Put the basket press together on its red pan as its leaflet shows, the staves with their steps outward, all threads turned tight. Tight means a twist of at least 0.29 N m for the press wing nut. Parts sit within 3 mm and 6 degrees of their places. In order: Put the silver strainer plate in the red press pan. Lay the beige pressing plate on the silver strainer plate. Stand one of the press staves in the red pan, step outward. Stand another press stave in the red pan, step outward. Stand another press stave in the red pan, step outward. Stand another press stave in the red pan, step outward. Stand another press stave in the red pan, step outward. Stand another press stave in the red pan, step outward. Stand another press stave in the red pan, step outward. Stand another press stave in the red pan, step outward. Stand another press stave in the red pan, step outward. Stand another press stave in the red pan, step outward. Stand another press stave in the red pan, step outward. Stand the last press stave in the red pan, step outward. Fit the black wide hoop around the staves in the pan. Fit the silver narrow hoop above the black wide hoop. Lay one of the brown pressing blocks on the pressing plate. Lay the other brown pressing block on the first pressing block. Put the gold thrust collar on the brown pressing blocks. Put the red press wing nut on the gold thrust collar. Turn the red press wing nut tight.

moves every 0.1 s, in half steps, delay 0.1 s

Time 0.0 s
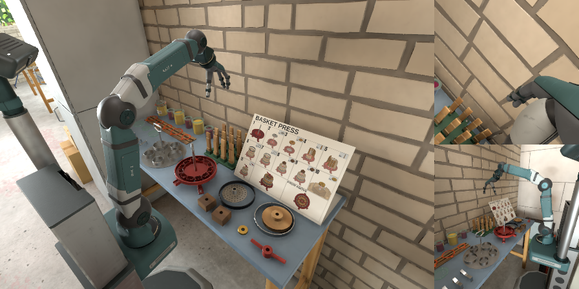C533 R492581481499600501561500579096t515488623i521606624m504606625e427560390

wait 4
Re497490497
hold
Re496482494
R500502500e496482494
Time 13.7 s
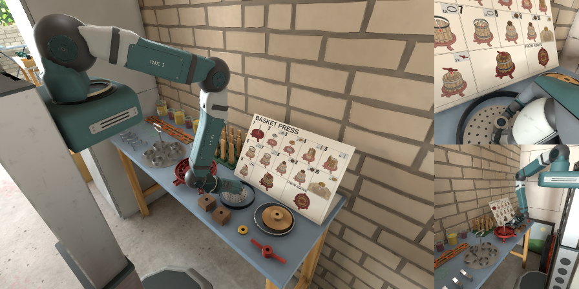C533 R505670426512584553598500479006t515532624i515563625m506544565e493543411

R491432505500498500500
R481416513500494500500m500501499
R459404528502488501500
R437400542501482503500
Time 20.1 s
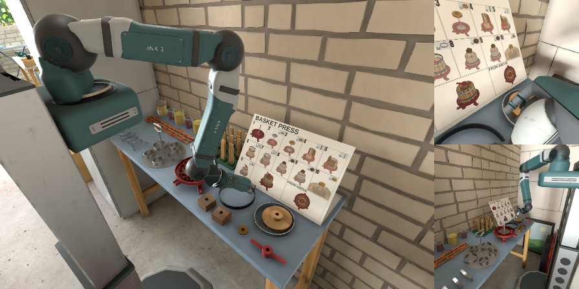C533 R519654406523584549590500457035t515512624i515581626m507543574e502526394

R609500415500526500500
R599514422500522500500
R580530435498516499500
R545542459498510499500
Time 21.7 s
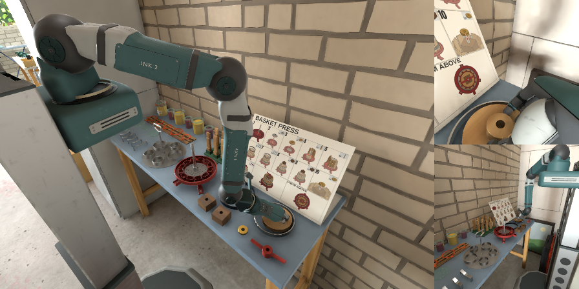C533 R542669389531584545582500443027t515518624i515576626m507543574e501539380

R500502500i500494500
Rt500504500i500494500
Rt500504500i500499500
Rt499501500i500497499
Rt500508499i501489498m500500499
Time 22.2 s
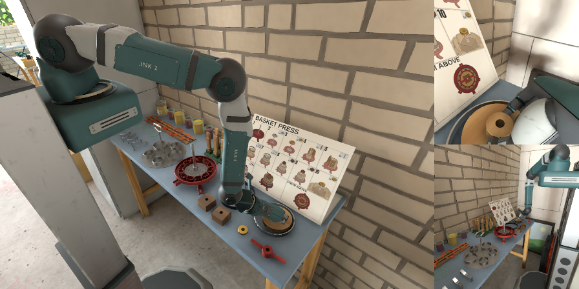C533 R542669389531584545582500443021t516521625i515571626m507543573e501539380

Rt500515497i502482496m500500497
Rt501519495i503478494
Rt501519495m500500497
Rt501520495i503479494m500500497
Rm500500497
Rm500500497
R500496500
R500478500m500500497
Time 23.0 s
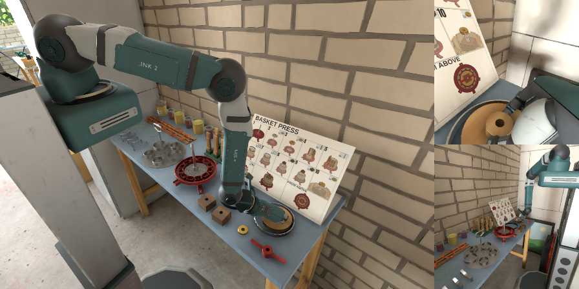C533 R541669389531584545582500443019t516522624i516570626m507544567e501539380

R498454504t501517496i501482495m500500497
R485436513500496500500t501511498i500487497m500500497
R468426527500494500500t501510498i500488497m500501498
R441430548500488500500t501512498i501486497
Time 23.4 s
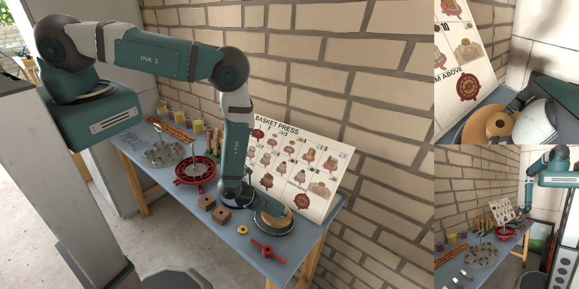C533 R540660390531584545583500444020t515522624i515570626m507544564e503528381

R419436567500482500500t501515497i502485496m500501499
R405446578500478500500t502517496i503483496
R404448582502476501500t501519495i503481495
R403446583502474501500t502521495i503479494
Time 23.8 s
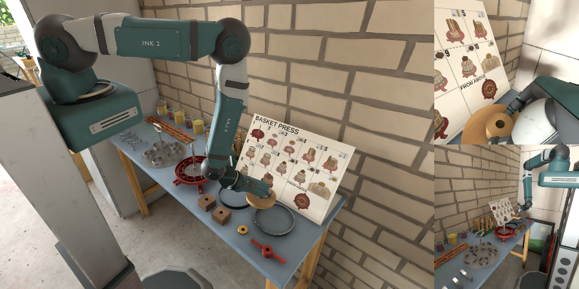C533 R523647403525584548589500455021t515521624i515570625m507545563e503518393

R406444582502472501500
R406442582502470501500
R406442581502468501500
R406442582503466499500
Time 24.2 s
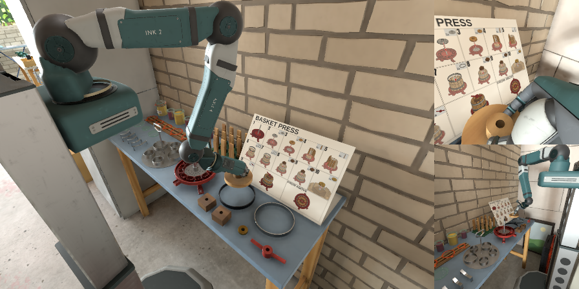C533 R504635419514584552596501473020t516522624i514569625m507545563e498510410

R406444581503464499500
R406444581502462501500
R407442579500462500500
R407442579502460501500
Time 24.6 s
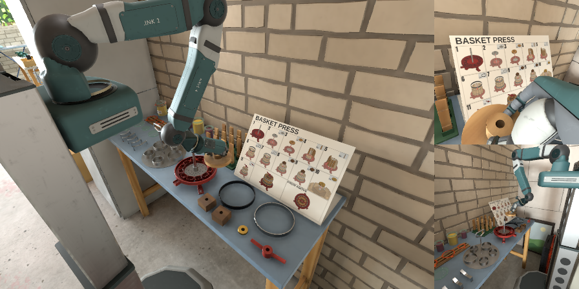C533 R485624434501584554600500497020t516522624i514569625m507545563e487501428

R407446579502460501500
R411462576500462500500
R422482566500466500500
R447510544500478500500
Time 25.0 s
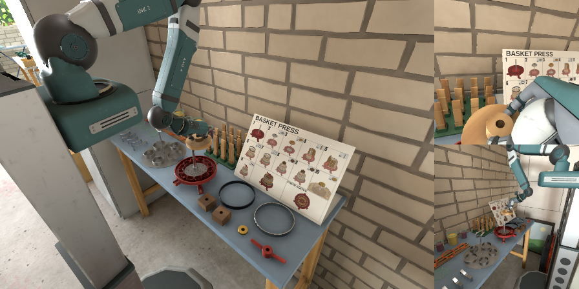C533 R467614449487584553597500524020t516522624i514569625m507545563e471492442

R475528522502488501500
R492524507
hold
R497500501
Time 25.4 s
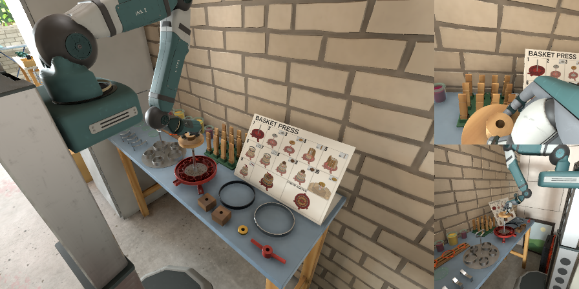C533 R463618453483584552595500531020t516522624i514569625m507545563e468497446

hold
Rt500521495
hold
R503502499500500500500
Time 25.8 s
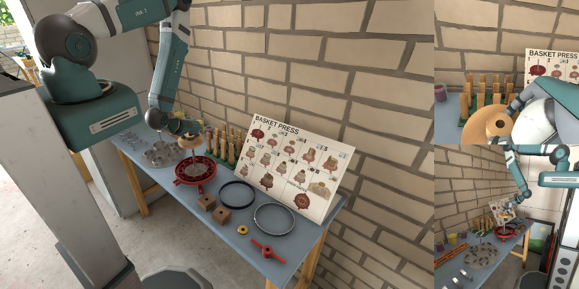C533 R462618453483584552595500531020t515522624i514569625m507545563e468497446

R503508499
R502512501
R502510501
R500510500
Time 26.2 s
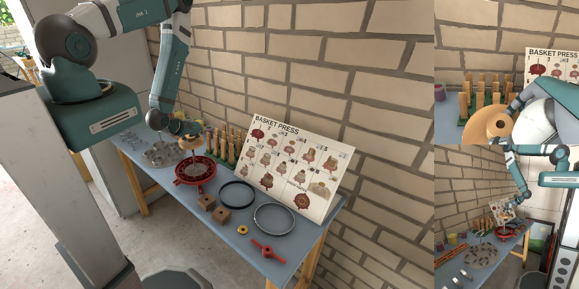C533 R463620453483584552595500531020t514522624i514569625m507545563e468499446

R501512498
R501510498
hold
R500500500
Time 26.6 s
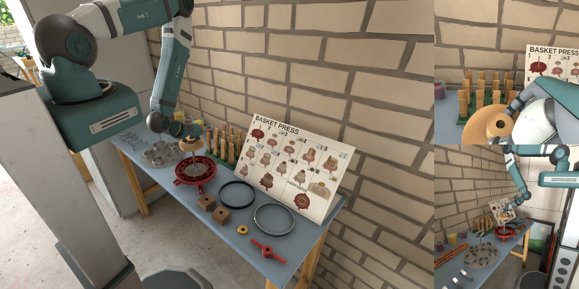C533 R463622453483584552595500531020t514522624i514569625m507545563e469501446

hold
hold
R500512500
R498534499
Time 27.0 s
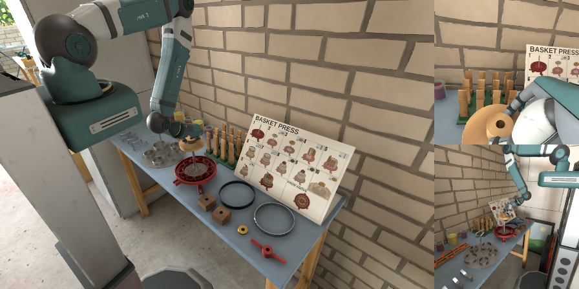C533 R463622453483584552595500531020t514522624i514569625m507545563e469502447

R498554499
R500566500
R500572500
R501572498
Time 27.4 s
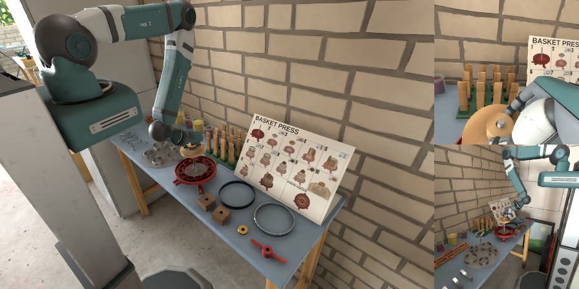C533 R462634453483584552595500531020t514522624i514569625m507545563e469515448

R501570498t503521495
R501566498t503519495i503480495
R501554498t501509498i501491498
R501538498t499500500i500501500
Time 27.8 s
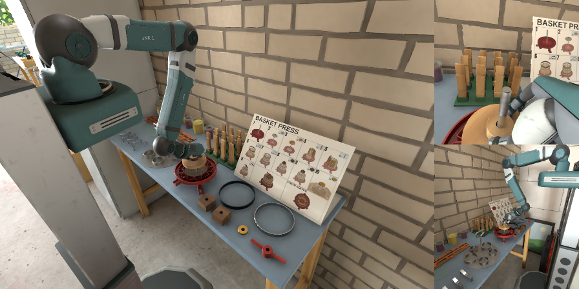C533 R462648453483584552595500531020t515522624i514570626m507545563e468528447

R500522500t499498500i500502500
Rt499496500i500504500
Rt500489500i500511500m500499503
Rt501487500i501513500m500499506
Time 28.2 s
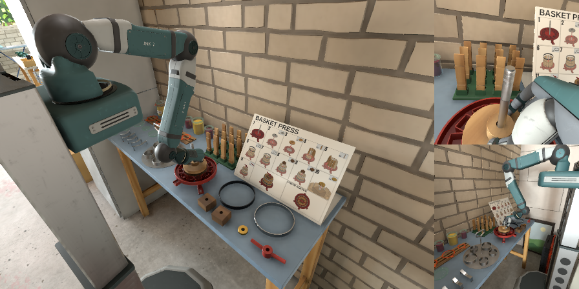C533 R462652453483584552595500531025t514519624i514573626m507545563e468531446

Rt501488500i501512499m500500506
R501500498t501492499m500500506
Rt500503500i500499500m500500506
R502486490500502500500t500513500i500487500
